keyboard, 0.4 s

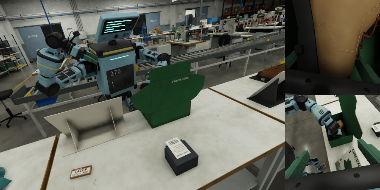R -288 149 782, 76 61 22, 27 1 -96, 110. L 32 596 881, 23 97 11, 7 10 -99, 104. Base. Camera 636, -5 46 89, 99 12 0

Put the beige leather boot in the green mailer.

L> a5 r21 s2
